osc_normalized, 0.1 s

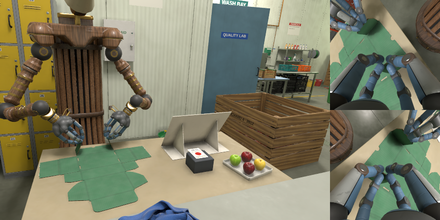R 514 -67 91, -1 66 -75, 100 2 0, 13, tips 0 -16 179, 15 0 178, 0 16 179, -18 0 180. L 512 103 91, 2 -65 -76, -100 -3 0, 13, tips 0 17 179, 16 0 179, 1 -16 179, -19 1 180. Base. Camera 1842 -153 682, -86 42 -29, 42 91 5

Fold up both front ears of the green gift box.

[0.003, 0.049, -0.041, -0.010, 0.005, 0.010, 0.87, 0.000, 0.000, 0.000, 0.000, 0.000, 0.000, 0.000, 0.000, 0.000, 0.000, 0.000, 0.000, 0.004, -0.047, -0.040, 0.019, 0.001, -0.003, 0.85, 0.000, 0.000, 0.000, 0.000, 0.000, 0.000, 0.000, 0.000, 0.000, 0.010, -0.003, 0.001, 0.000, 0.000, 0.000]
